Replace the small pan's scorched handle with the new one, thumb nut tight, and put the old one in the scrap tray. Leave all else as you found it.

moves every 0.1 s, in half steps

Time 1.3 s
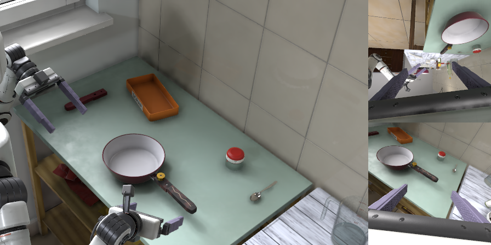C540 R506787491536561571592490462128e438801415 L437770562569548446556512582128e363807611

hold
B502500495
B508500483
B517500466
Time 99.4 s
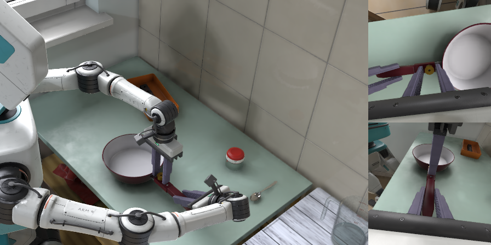C540 R523817533444556561574501567027e493767461 L508815551500600500424500565036e449753597

L500500500500390500500
L500500500500390500500
L500500500499390502500
L500500500499388502500
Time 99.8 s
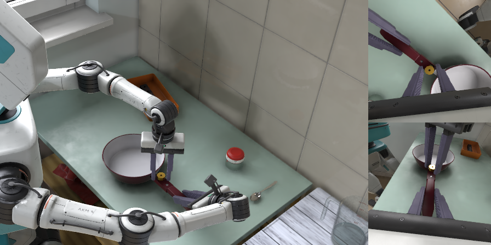C540 R523817533444556561574501567027e493767461 L508815551500600500401500488036e449753597

L500500500500396500500
L500500500500436500500
L502500501500478500500
hold
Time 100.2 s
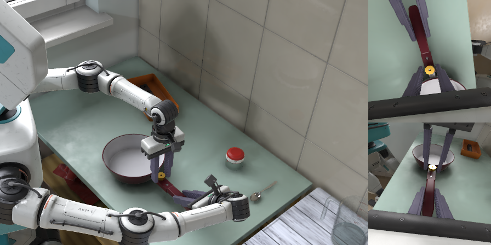C540 R523817533444556561574501567027e493767461 L508815551500600500419500442036e449753597

L500500500500500500464
hold
hold
hold
hold
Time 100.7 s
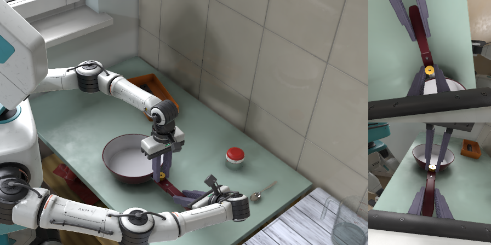C540 R523817533444556561574501567027e493767461 L508815551500600500419500442024e449753597

hold
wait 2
L500500500500546500500
L500500500500594500500
L500500500500610500500
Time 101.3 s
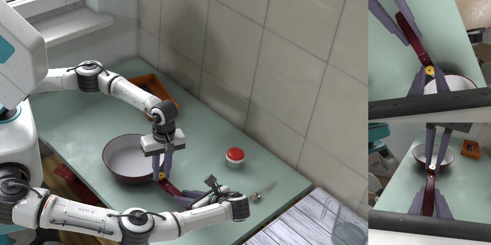C540 R523817533444556561574501567027e493767461 L508815551500600499404500472024e449753597

L500502500500610500500
L500502500501610498500
L500502500501612498500
L500502500500612500500
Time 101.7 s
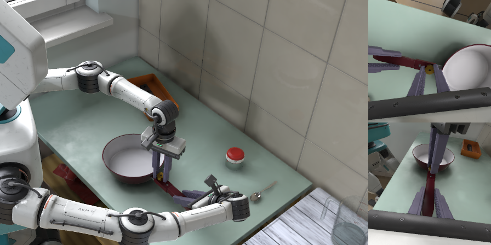C540 R523817533444556561574501567027e493767461 L508815551500600500415500553024e449753597

L500502500501612498500
L500502500499612497500
L500502500498610499500
L500502500498610499500
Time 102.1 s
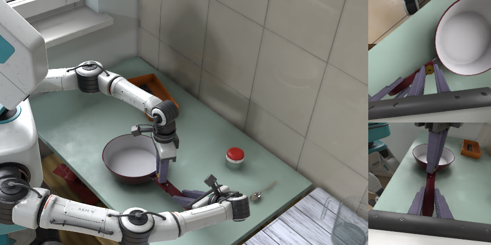C540 R523817533444556561574501567027e493767461 L508815551500600500482500598024e449753596

L500502500498612499500
L500502500498612499500
L500502500498610499500
L500502500498610499500
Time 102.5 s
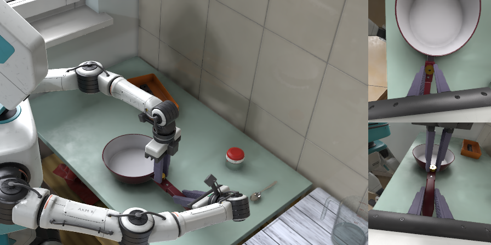C540 R523817533444556561574501567027e493767461 L508815551500600500561500579024e449753596

L500502500498612499500
L500502500498612499500
L500502500498610499500
L500502500498610499500
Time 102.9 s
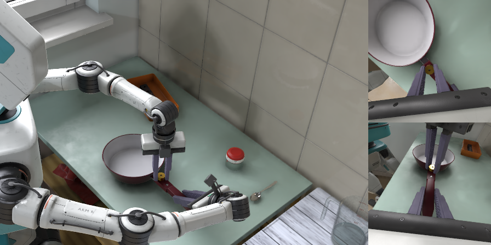C540 R523817533444556561574501567027e493767461 L508815551500600501600500508024e449753596

L500502500498612499500
L500502500498612499500
L500502500497612501500
L500502500497610501500
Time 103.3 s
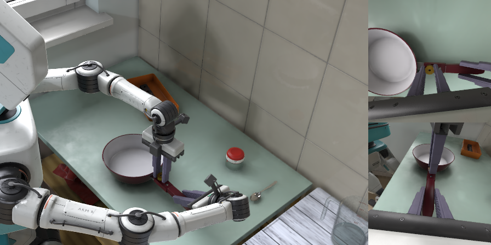C540 R523817533444556561574501567027e493767461 L508815551500600500572500431024e449753597

L500502500498610499500
L500502500498612499500
L500502500499612502500
L500502500499610502500
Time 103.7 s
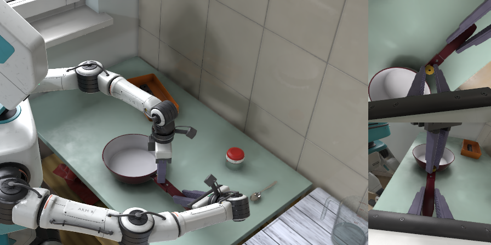C540 R523817533444556561574501567027e493767461 L508815551500600500497500400024e449753597

L500502500500604500512
L500502500498566499500
hold
hold
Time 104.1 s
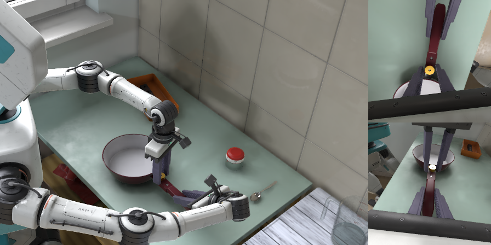C540 R523817533444556561574501567027e493767461 L508815551500600500449500414036e449753597

L500500500500492500500
L500498500500454500500
L500500500500412500500
L502500501500392500500
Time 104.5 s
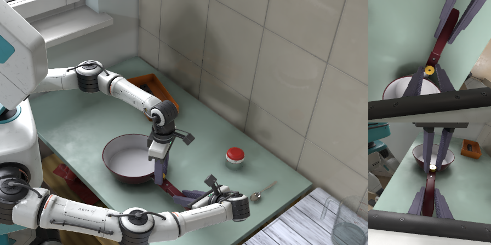C540 R523817533444556561574501567027e493767461 L508815551501600500481500402036e449753597

L502500501499388502500
L500500500499388502500
L500500500500390500500
L500500500500390500500
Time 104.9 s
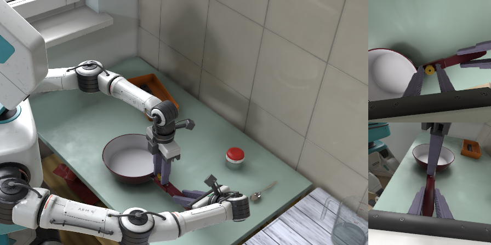C540 R523817533444556561574501567027e493767461 L508815551500600500560500420036e449753597

L500500500500388500500
L500500500500388500500e500508500
L501500498500390500500
L500500500499390502500
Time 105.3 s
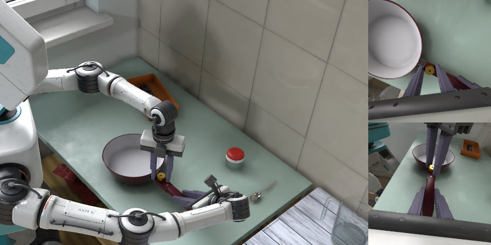C540 R523817533444556561574501567027e493768461 L508815551500600500600500491036e449754597

L500500500500388500500
L500500500500388500500
L500500500500390500500
L500500500500390500500
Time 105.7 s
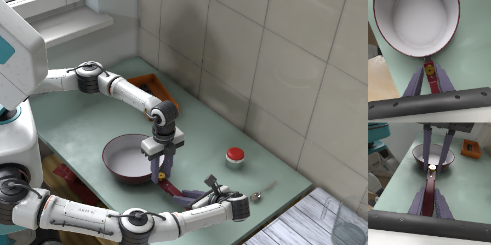C540 R523817533444556561574501567027e493768461 L508815551500600500573500568036e449753597

L502500501500388500500
L502500501500388500500
L500500500500390500500
L500500500500390500500
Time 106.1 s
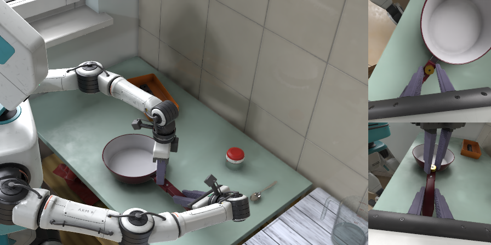C540 R523817533444556561574501567027e493768461 L508815551500600500498500600036e449753597

L500500500500388500500
L500500500500388500500
L500500500500390500500
L500500500500390500500
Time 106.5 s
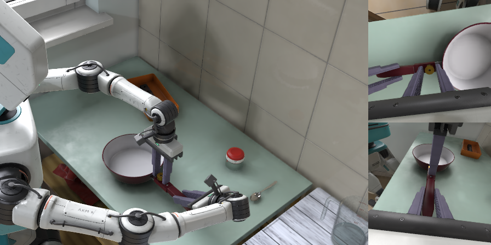C540 R523817533444556561574501567027e493768461 L508815551500600500425501566036e449753597

L500500500499388502500
L500500500499388502500e500508500
L498502499502390501500
L498502499502390501500
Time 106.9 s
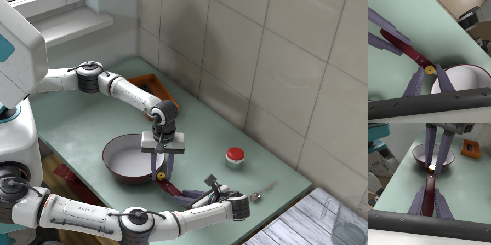C540 R523817534444556561574501567027e493767461 L508815551500600500401500488036e449754597

L500502500500396500500
L502500501500434500500
hold
hold
